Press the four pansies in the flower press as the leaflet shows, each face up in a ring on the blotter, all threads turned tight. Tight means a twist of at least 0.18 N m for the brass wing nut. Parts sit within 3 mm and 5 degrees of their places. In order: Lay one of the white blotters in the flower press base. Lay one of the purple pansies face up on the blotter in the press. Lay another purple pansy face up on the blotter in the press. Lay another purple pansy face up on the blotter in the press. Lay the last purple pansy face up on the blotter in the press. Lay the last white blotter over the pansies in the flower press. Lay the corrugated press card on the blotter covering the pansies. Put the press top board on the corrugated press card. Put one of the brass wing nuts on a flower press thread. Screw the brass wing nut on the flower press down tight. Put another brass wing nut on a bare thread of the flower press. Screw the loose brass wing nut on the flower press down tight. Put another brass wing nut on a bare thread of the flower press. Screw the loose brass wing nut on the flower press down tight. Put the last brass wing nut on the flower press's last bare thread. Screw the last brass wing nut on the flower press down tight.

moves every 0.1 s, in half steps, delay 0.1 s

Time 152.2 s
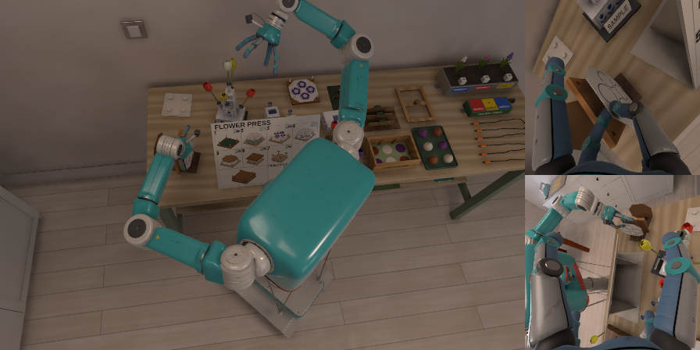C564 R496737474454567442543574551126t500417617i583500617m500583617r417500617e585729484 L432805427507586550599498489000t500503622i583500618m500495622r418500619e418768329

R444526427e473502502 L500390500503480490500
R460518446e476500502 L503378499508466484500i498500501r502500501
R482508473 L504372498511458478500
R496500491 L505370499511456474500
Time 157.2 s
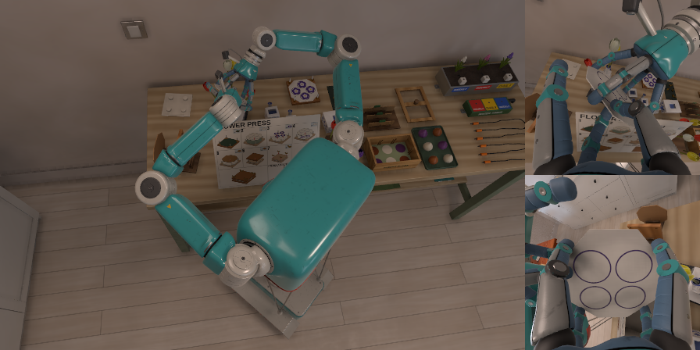C564 R478752450452567443545574549126t500428623i572500623m500573623r428500623e575732485 L477741439498565576547433558000t500505623i579500621m500494623r421500621e431735351

Lt500506500i505500497m500494500r495500497
Lt500506501i510500494m500493500r490500494
Lt500505501i511500493m500495501r489500493
Li509500493m500498500r490500493
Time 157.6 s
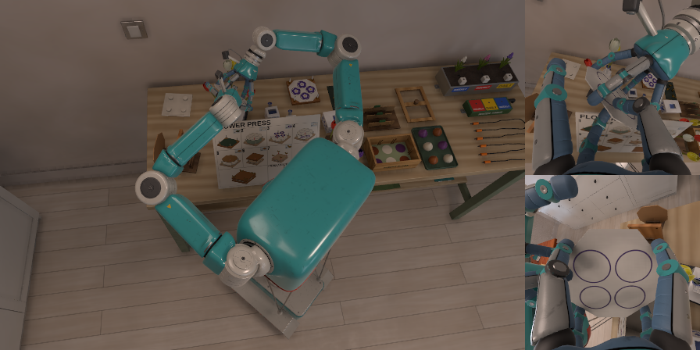C564 R478752450452567443545574549126t500428623i572500623m500573623r428500623e575732485 L477741439498565576547433558011t500511623i586500617m500487623r415500617e431735351

Li507500495r493500494
L501486487t500501500i506500495m500499500r494500495
L503468464t500501500i505500496
L491468453498502503500r497500497
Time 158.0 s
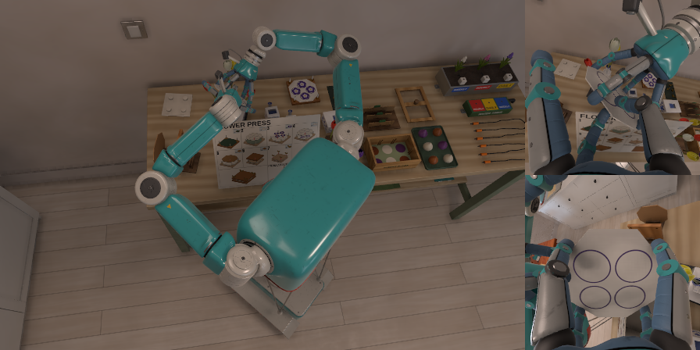C564 R479752450452567443545574549126t500428623i572500623m500573623r428500623e575732485 L477741438498565576547433558014t500513623i593500611m500486623r407500611e431735351

L470486454495508509500e474502466
R511506509501502498500 L442520465492516516500r499500499e465524458
R526522530501504494500 L418556481490526524500e459544452
R546538548504506489500 L405576492488532528500
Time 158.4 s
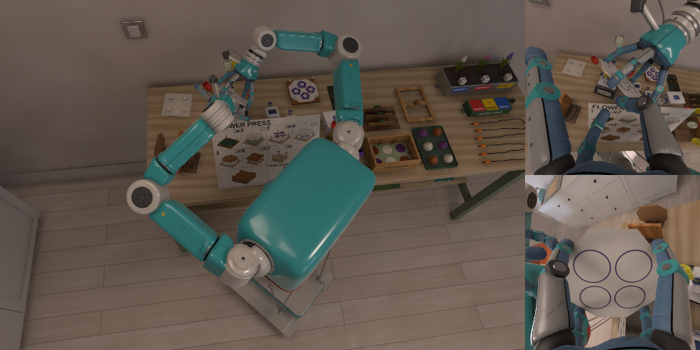C564 R480754452452568444547574549126t500428623i572500623m500573623r428500623e578733485 L467741429499568574558440556015t500514623i596500608m500486623r404500608e423738341

R562548560506508483500 L401580494487534529500
R567554566508510479500 L401580494487534529500
R568554569509512477500 L401580494487536529500
R567554571509512477500i488499504m501492503r512499504 L399582493488538528500
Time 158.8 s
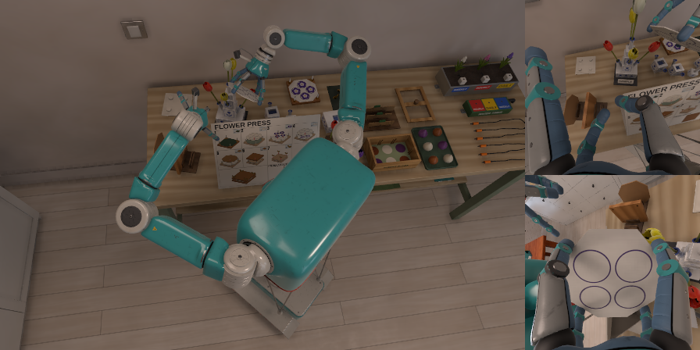C564 R491764464457575450557566549126t500428623i572500623m500573623r428500623e586734485 L448757428501574567579458545015t500514623i596500608m500486623r404500608e418746333

R565554570511512478500 L399580493488538528500
R565554567511512478500e533498492 L401580494488538528500
R566554568510514480500i488499503r512499503 L402580492489540526500
R567554571511514481500 L400580491490540524500
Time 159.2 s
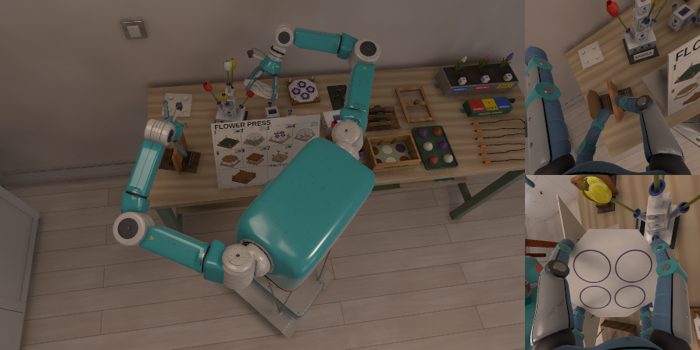C564 R506777480466584459572552547126t500428623i572500623m500573623r428500623e594735483 L426775426503580559595479523015t500514623i596500608m500486623r404500608e415754326

R566556568512514479500i488499503m501492502r511499503 L401580494490540524500
R566556568512514479500i488499504m501492503r511499504 L414572495490534520500
R565556570513514482500i488499504m501492503r512499504 L435554496493526515500
R565556567513514482500i488499504m501492503r512499504 L458532496497516510500
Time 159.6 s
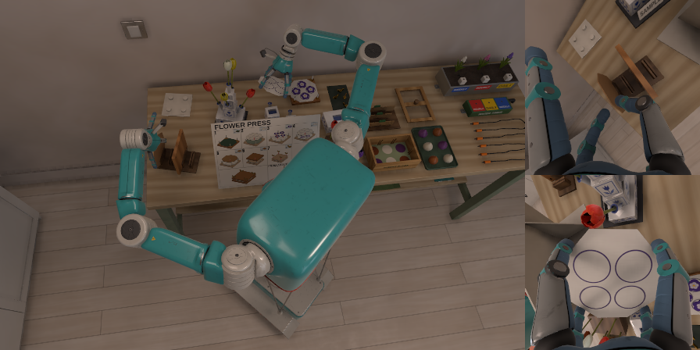C564 R520789496475592470583537542126t500428623i572500623m500573623r428500623e600736482 L404793425505586551600496497015t500514623i596500608m500486623r404500608e416760327

R566558565513514482500i488499503m501492502r512499503 L483512497
R563562566513514482500i488499503m501492502r512499503
R560566564515516483500i488499503m501492502r512499503
R557568560515516483500i488499504m501492503r512499504e498514503
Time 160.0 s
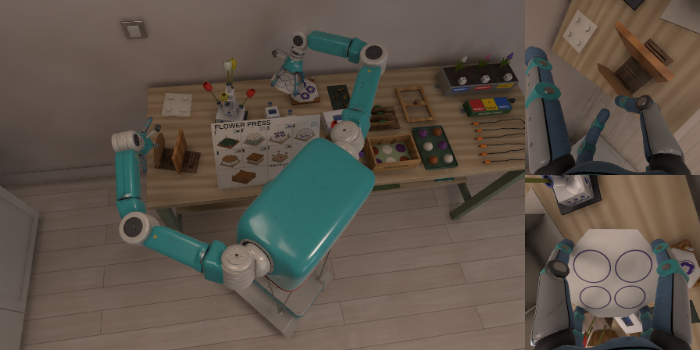C564 R536805513486597482592519534126t500428623i572500623m500573623r428500623e602740482 L399798424505587550599500490015t500514623i596500608m500486623r404500608e416761329

R558570558515516483500i488499504m501492503r512499504e492514505
R557572560516516484500i488499504m501492503r512499504
R556572559515514486500i488499504m501492503r512499504
R551564551513512489500i488499504m501492503r512499504
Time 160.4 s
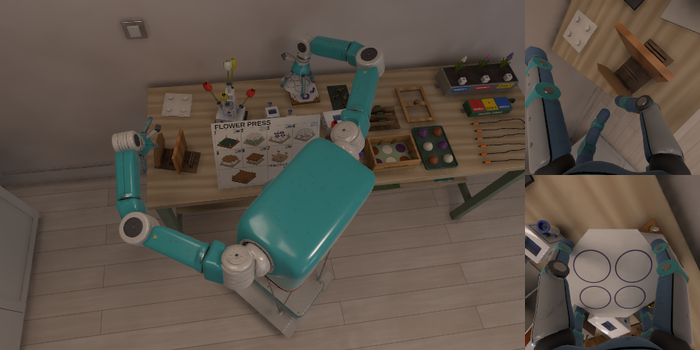C564 R547820525496600493597506525126t500428623i572500623m500573623r428500623e601743483 L399798424505587550599500490015t500514623i596500608m500486623r404500608e416761329

R541552541510510492500i488499504m501492503r512499504
R527530525508506495500i488499504m501492503r512499504
R513510510i488499503m501492502r512499503
Ri488498503m501492502r512498503
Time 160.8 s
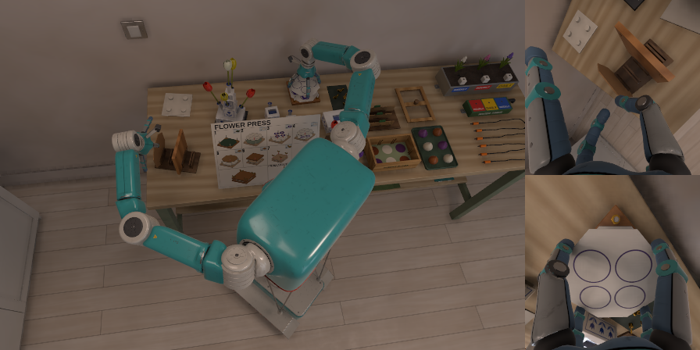C564 R557832535502600501598498518126t500428623i572500623m500573623r428500623e599748484 L399798425505587550599500490015t500514623i596500608m500486623r404500608e416761329

Ri488498503m501493502r512498503
Ri488498503m501492503r511498503
Ri488498503m501492503r511498503
Ri488498504m501492504r512498504
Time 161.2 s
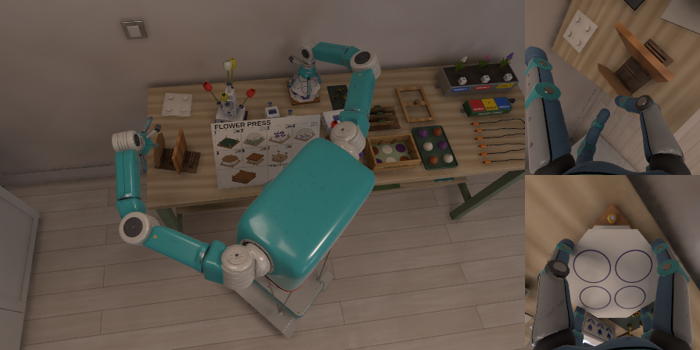C564 R557832535502600501598498518126t500428623i572500623m500573623r428500623e599748484 L399798424505587550599500490015t500514623i596500608m500486623r404500608e416761329

Ri488498504m501492503r512498504
Ri488498504m501492503r512498504
R500504500i488498504m501492503r512498504 L503508507
R498516499t500505502i488498504m501493503r512498504 L505530519
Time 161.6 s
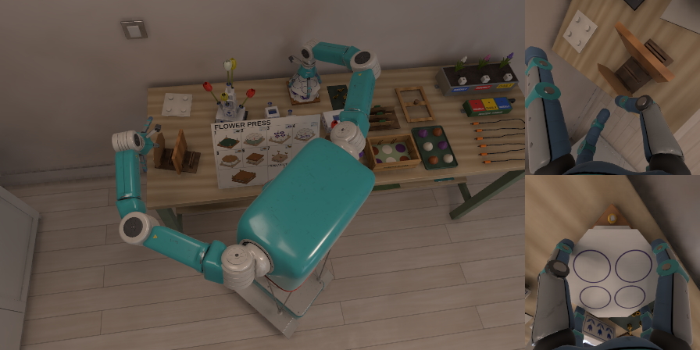C564 R557832535502600501598498518126t500428623i572500623m500573623r428500623e599749484 L399798425505587550599500490015t500514623i596500608m500486623r404500608e417761330

R498526499i488498503m501493502r512498503 L505548526
R500530500i488498503m501492502r512498503 L505552526
R501530498i488498503m501492502r512498503 L504548516
R501528498i488498504m501493503r511498504 L503538507
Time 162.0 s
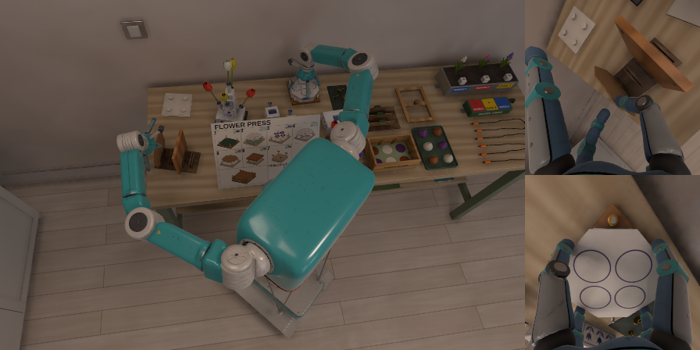C564 R556837535502600501598498518126t500428623i572500623m500573623r428500623e597751485 L399807430505587550599500490015t500514623i596500608m500486623r404500608e419765334

R501520498t500502501i494499502m501496502r506499502 L501524498t500495500m500505500
R501508498t500499500i500500501m500500501r501500500
Rt500499499i502500500m500501499r499500500 L501498498t500495500m500505500
Rt500498498i502500499m500502498r497500499 Lt500495500m500505500
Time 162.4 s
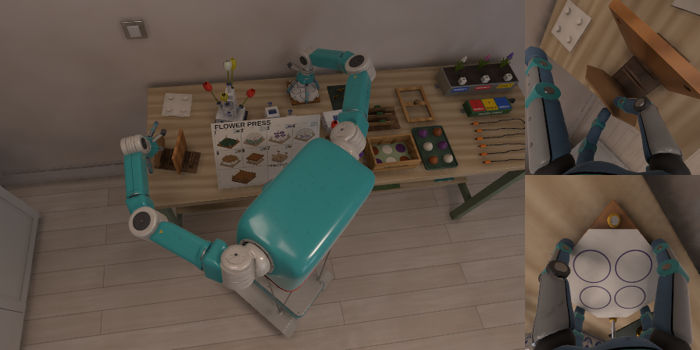C564 R556842535502600501598498518126t500427623i573500623m500574623r428500623e596754485 L400814430505587550599500490009t500511623i596500608m500488623r404500608e420768335

Rt500497498i503500499m500504498r496500499 Lt500495500m500505500
Rt500493496i506500496m500507496r493500496 Lt500495500m500505500
Rt500495497m500505497r495500497 Lt500499500m500502499
Lt500488492i498500501m500519487r502500502
